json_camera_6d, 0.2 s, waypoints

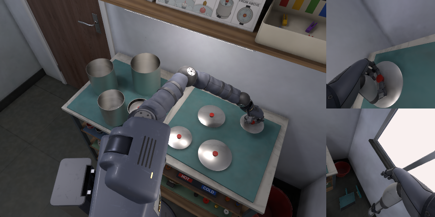R 350 414 539, -1 59 80, 100 -1 2, 96, tips 15 -12 123, 21 106 124, 4 106 125, -13 107 122, -28 104 102. L 489 80 1250, 0 59 81, -100 3 -2, 8, tips 18 -30 106, 18 -62 108, 7 -44 66, -9 -40 59, -21 -40 53. Base. Camera 1113, 1 -59 -80
{"right": {"position": [0.350, 0.414, 0.539], "rotation": [-0.021, -0.804, 0.595, 1.000, -0.012, 0.018], "gripper": 0.096, "thumb": [0.015, -0.012, 0.123], "index": [0.021, 0.106, 0.124], "middle": [0.004, 0.106, 0.125], "ring": [-0.013, 0.107, 0.122], "little": [-0.028, 0.104, 0.102]}, "left": {"position": [0.489, 0.080, 1.250], "rotation": [0.040, 0.807, -0.590, -0.999, 0.032, -0.024], "gripper": 0.008, "thumb": [0.018, -0.030, 0.106], "index": [0.018, -0.062, 0.108], "middle": [0.007, -0.044, 0.066], "ring": [-0.009, -0.040, 0.059], "little": [-0.021, -0.040, 0.053]}, "base": [0.000, 0.000, 0.000]}

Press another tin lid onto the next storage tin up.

{"right": {"position": [0.351, 0.414, 0.540], "rotation": [-0.021, -0.804, 0.594, 1.000, -0.012, 0.019], "gripper": 0.096, "thumb": [0.015, -0.012, 0.123], "index": [0.021, 0.106, 0.124], "middle": [0.004, 0.106, 0.125], "ring": [-0.013, 0.107, 0.122], "little": [-0.028, 0.104, 0.102]}, "left": {"position": [0.477, 0.077, 1.241], "rotation": [0.046, 0.801, -0.597, -0.999, 0.034, -0.032], "gripper": 0.000, "thumb": [0.018, -0.039, 0.103], "index": [0.020, -0.051, 0.103], "middle": [0.007, -0.044, 0.065], "ring": [-0.010, -0.041, 0.057], "little": [-0.021, -0.040, 0.053]}, "base": [0.000, 0.000, 0.000]}
